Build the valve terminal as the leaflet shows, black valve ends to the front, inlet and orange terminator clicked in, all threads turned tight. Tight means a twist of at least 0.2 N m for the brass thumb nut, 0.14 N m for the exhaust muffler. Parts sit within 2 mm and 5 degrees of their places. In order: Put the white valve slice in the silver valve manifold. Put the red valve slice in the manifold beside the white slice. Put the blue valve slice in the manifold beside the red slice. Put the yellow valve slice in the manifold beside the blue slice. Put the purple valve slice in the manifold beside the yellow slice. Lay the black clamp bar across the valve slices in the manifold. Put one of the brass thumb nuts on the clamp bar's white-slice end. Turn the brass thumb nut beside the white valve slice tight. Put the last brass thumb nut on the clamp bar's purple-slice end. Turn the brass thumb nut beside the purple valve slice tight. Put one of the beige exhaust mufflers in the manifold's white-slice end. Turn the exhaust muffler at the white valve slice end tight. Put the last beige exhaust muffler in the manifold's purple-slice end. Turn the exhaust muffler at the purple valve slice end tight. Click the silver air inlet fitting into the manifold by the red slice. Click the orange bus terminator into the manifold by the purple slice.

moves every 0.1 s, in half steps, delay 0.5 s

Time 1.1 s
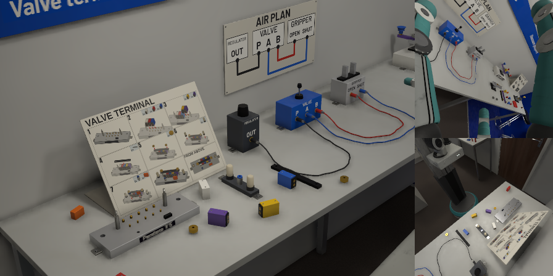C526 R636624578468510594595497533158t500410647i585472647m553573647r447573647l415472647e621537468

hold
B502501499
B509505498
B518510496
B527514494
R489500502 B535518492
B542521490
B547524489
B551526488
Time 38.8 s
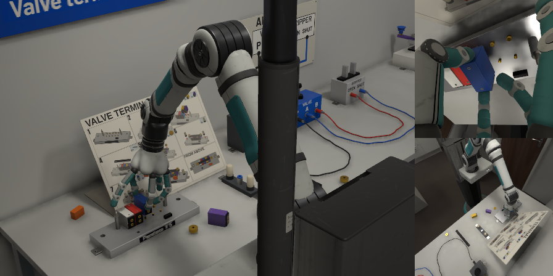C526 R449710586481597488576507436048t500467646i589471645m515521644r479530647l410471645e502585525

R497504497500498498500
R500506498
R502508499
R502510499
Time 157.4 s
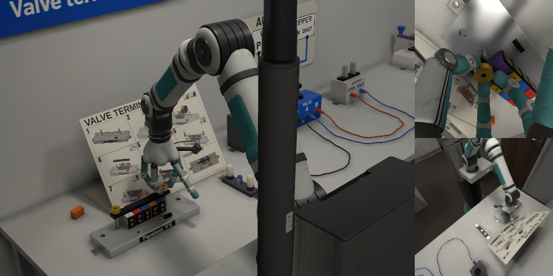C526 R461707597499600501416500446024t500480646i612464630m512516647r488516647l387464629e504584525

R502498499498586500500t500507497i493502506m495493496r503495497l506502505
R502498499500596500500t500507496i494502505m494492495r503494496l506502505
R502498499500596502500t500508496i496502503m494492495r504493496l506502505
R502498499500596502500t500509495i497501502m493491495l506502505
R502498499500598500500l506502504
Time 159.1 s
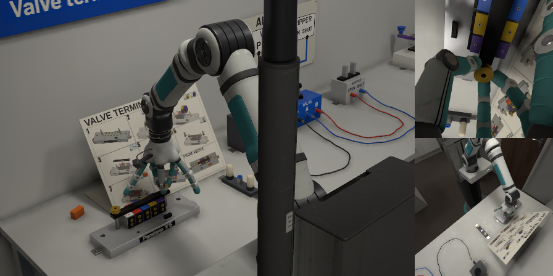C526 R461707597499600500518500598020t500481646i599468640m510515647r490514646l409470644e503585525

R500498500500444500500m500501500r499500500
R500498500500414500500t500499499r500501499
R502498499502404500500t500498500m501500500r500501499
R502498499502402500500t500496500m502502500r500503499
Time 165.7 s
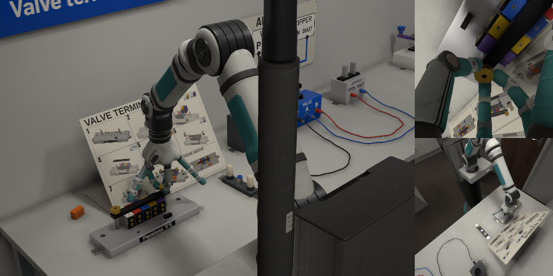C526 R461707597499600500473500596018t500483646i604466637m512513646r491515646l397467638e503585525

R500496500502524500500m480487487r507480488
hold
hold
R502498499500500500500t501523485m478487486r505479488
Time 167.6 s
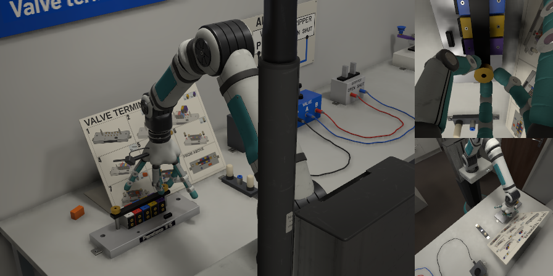C526 R461707597500600500529500596024t500480646i597469642m516513646r492518646l400468640e503585525

R500496498500468500500i512496491m498503500r497500501
R500496498500426500500t500498501i515495488m496502500r497499501l490496491
R502498499500432500500t500502500m495498500r500496500l490497491
R502500499500470500500t500504500r502496500l491497492
Rm497497500r503496500
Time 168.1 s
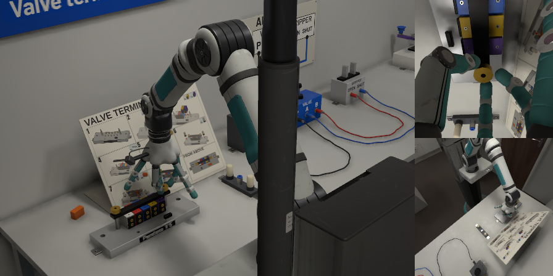C526 R461707597500600500529500596028t500479645i597469642m517515646r490519646l400468640e503585525

Rt500504500m497496500r503496500
R502498499t500505500m497496500r499500500
Rt500502499m499498499r502498499
Rt500505496i497501503m497496496r504495496l501500501
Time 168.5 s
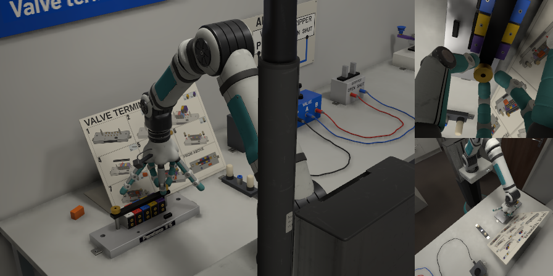C526 R461707597500600500492500600028t500477646i610464632m513517646r487518647l394465635e503585525

R502500499500514500500t500510494i494502505m494492494r507490494l504501503
R502498499500532500500t500516490m491488491r510486491l506502505
R502496499500542500500i494502505m490488491l506502505
R502496499500546502500t500516491i494502505l506502505
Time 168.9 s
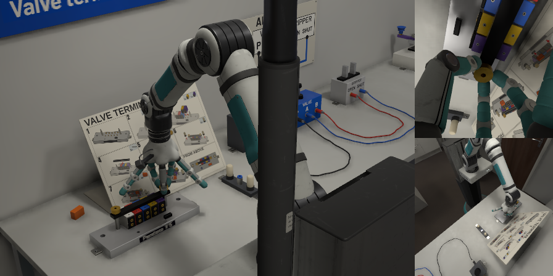C526 R461707597500600500489500599021t500482647i612464630m511514648r488516647l388464630e503585525

R500496498500546502500t500517490i494502505m486488490r507484491l506502505
R500496500500546500500t500520488i494502504m483487488r507482489l506502504
R500496500500546500500t500522486m480487487r506479488
R500496500500546500500m478488486
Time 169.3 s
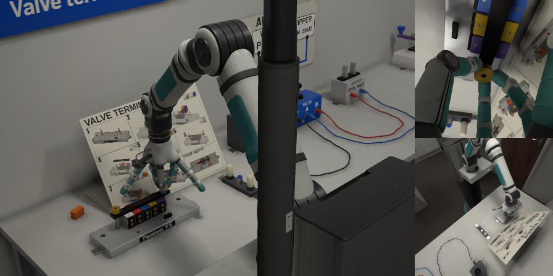C526 R461707597500600500505500600019t500483645i607466635m512513646r491515646l393465634e503585525

R502496499500534500500i496501502r505477487l504501502
R505496497t501521486i494502503m480491488r505476486l505502503
hold
Rt501521486i495502503m479492488r504475486l505502503
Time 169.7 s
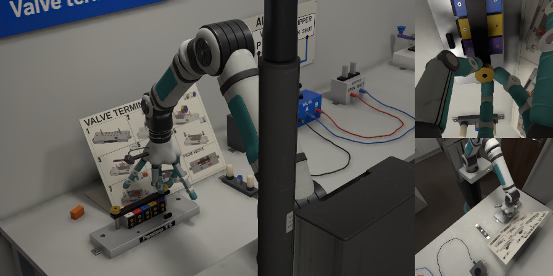C526 R461707597500600500538500592019t500483646i600468640m515510646r495517646l400467640e503585525

R502498499t501521486i495501502m479493488
Rt501521486i496501502m478493488r503474485
Rt501520486
Rt502520486l501500500
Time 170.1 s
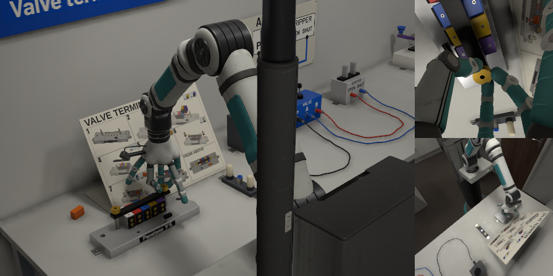C526 R460707597499600500555500583017t500484645i595469642m513509645r494517646l405469642e503585525

Rt502520487m480493489r504473485
Rt501511494m492495495r505487494
R509496496t500500501m501500500r501500500l499500500
R510496494t500499500r500501500
Rm499501500
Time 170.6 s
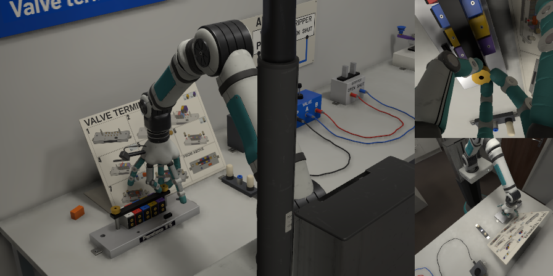C526 R460707597499600500555500583017t500484645i589471645m511510645r493517646l409470645e503585526

Rt500500499m498501499r498500500
Rt500499499m497502499r498500500
Rt500497500m498503499r496502500
Rt500497499m498503498r496502499
Rm498502499r498501500
R502496499t500501500
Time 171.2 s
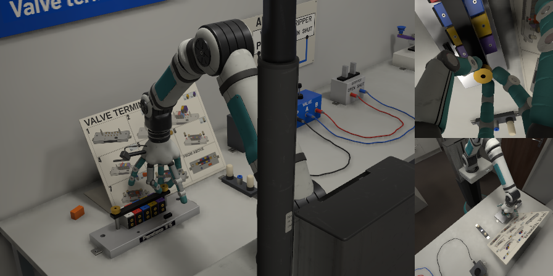C526 R460707597499600500555500583022t500482646i589471645m515510646r494520647l408470644e503585525

R502490500t500501500
R508478502502496500500
R517466504504490501500m500499500
R541466510516472502500t500497502i524492484m500504502r497497500l480493485
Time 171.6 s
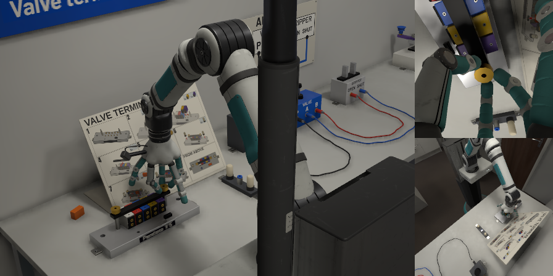C526 R461707597499600500555500583026t500480645i589471645m515513645r490521646l408470645e503585525

R573476521532448504500
R591484525538434504500
R591490525535434499500l492498493
R586496526531436491500
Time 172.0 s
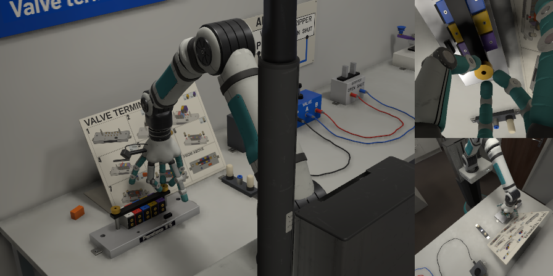C526 R462704597499600501553500585026t500480645i589471645m513515645r490521647l408470645e505582523

R589500531523432481500
R595500533511430472500
R598502536496428460500
R600508538484428450500
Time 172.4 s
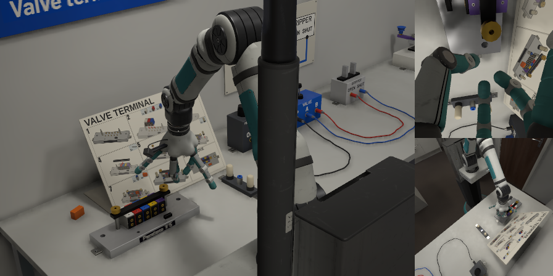C526 R477699602492597522517480596029t500477647i612464630m513518647r487518647l390464631e516574515

R598514538478434451500
R590518534477444455500
R572522525483460469500
R552522515490476481500
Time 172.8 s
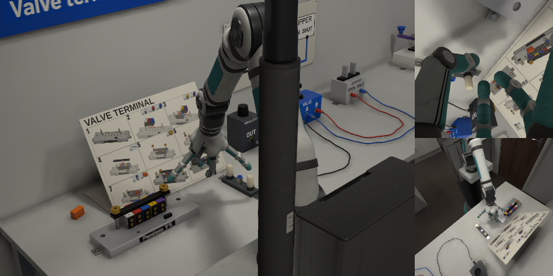C526 R494699609492595531471468590029t500477647i613463629m513518647r487518647l387464629e521573515

R531516508496488491500
R516512502
hold
hold
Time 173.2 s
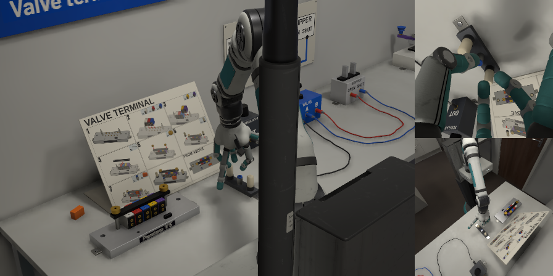C526 R515702617513598518424498566029t500477647i613463629m513518647r487518647l387464629e523579526

hold
hold
hold
R499498498
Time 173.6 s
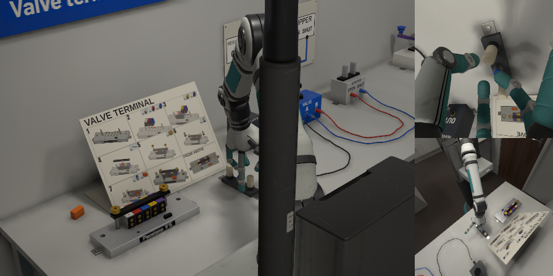C526 R523706619519597515417507556029t500477647i613463629m513518647r487518647l387464629e524583530

hold
hold
hold
R500506498
R500516500
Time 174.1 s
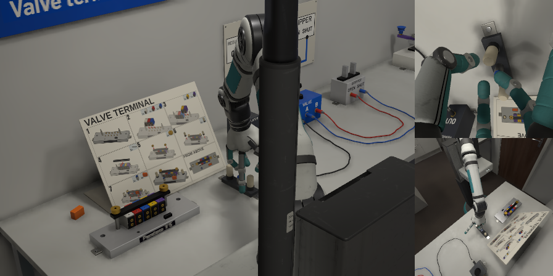C526 R523706619519597515418507556029t500477647i613463629m513518647r487518647l387464629e524583530

R502530500
R502536500t500502500m499498500r501499500
R502530499t500505500m497496500r503496500
R500520498t500505500
R500508498t500505500m497495500r503496500
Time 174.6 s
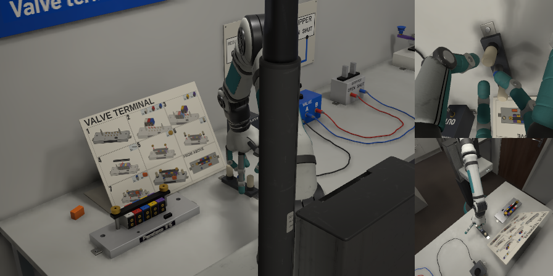C526 R523708619519597515418507556029t500477647i613463629m513518647r487518647l387464629e524583531

Rt500505500m497495500r503496500
Rt500501500m499499500r503496500
Rt500502499m499498499r501499499
R500500498t500506497i499500501m497495497r502497498l501500501
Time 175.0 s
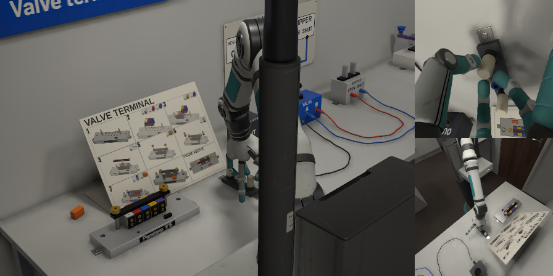C526 R523715619519597515418507556022t500481647i613463629m511516647r488516647l387464629e524586535

Rt500510495i496501503m495493496r504495496l503500503
R500498498i494502505l505501505
R500492498t500508496i494502505l506502505
R501484494i494502505l506502505
R506472483i494502505l506502505
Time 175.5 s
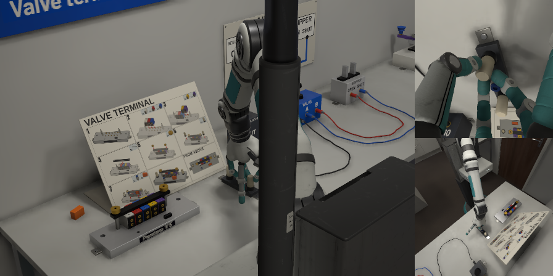C526 R523715619519597515418507556018t500482648i613463629m510514648r490513647l387464629e524587535

R511462466i494502505l506502505
R507458434502496500500i494502504l506502504
R495460406501490502500i494502504l506502504
R470464391504482509500l506502504
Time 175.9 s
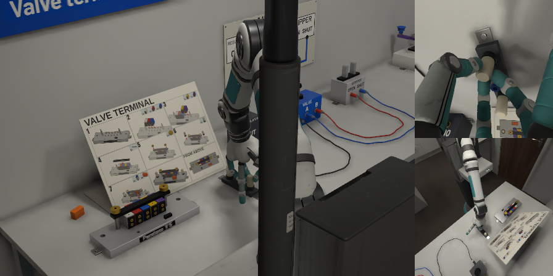C526 R523715619519597515418507556017t500484647i608465634m510514647r490513647l391464633e524586535

R448470388505476514500t500508496i496502503m495493496r504494497l507502504
R430476393507472514500t500509495m494492495r505494496
R415482404506470516500t500510494i498501501m494491494r505493495
R407486412504468517500i500500499l503501502
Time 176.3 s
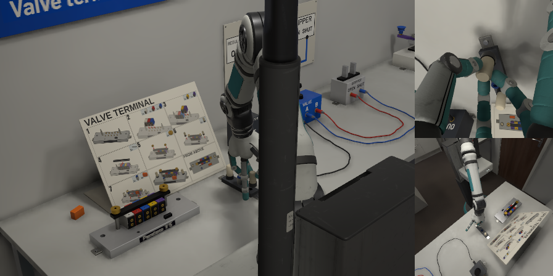C526 R524707609518597516416506554017t500484647i600467640m510514647r490513647l400467639e525576521

R401490419502468517500i501500499m494491495l503501501
R395492426501468513500t500510495i498501501
R389496432498468508500i496501502
R385498440498468501500l501501500
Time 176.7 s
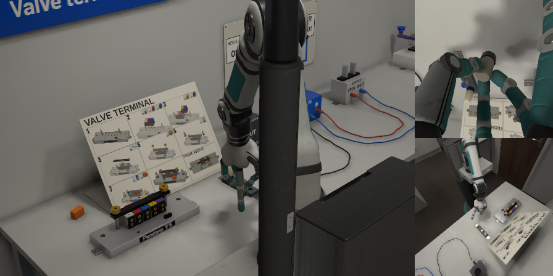C526 R514701588507597523409497540017t500484647i596469643m510514647r490513647l406469643e526568504

R380500444499468498500
R376502452498470491500i497501501r505494496
R374506459499470487500
R371510471500472484500
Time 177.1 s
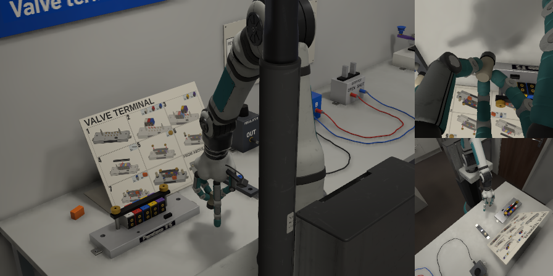C526 R492699570492596525402487518016t500484646i595469642m510513647r491513646l410470645e526564491

R371512481503474482500
R372514498504476485500t500509496m495492496r504495497
R383516513503480488500t500508496m496493496
R408518528501486494500t500507496r503496498
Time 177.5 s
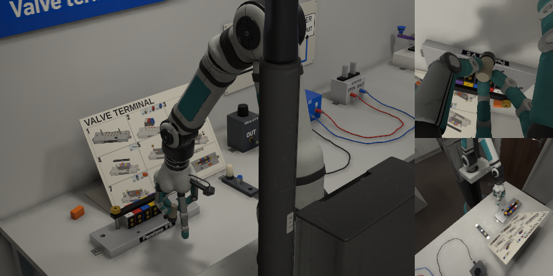C526 R466699558489597522401490495016t500484647i591470644m510513647r491513646l411471645e520565490

R434516539500492498500t500508495m495493495r504495497
R459514537502496500500t500509495m495492495r504494497
R478516529t500510495r505493496
R492514514m494491495
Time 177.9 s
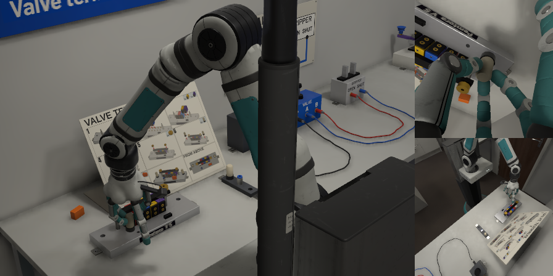C526 R438702554498597523403504475016t500484647i589471645m510513647r491513646l411471645e501572497

R501510504
Rt500507496m496493496r503496497
hold
R502498500
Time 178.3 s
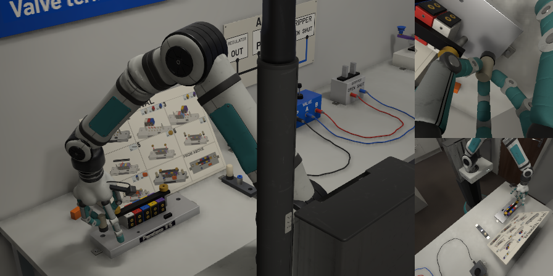C526 R422706561501597524405508469016t500484646i589471645m510513647r490513646l411471645e488580503

Rt500507497
hold
hold
hold
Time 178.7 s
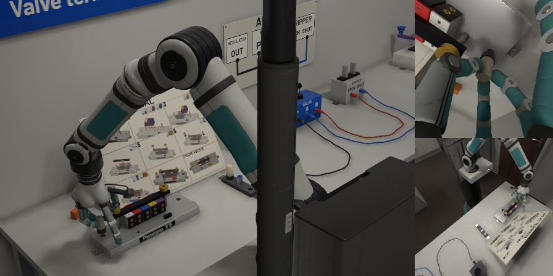C526 R421709563500597524405508468016t500484647i589471645m510513647r491513646l411471645e486582505

R506498501
hold
hold
hold
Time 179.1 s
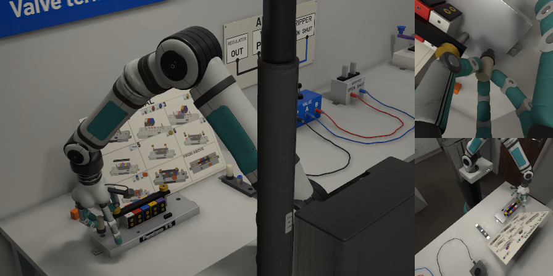C526 R420709563500597524405508468017t500483647i589471645m510513647r490513646l411471645e486582505

R502498499496500499500
R504498501492500500500
R504502501492500500500
R504506501
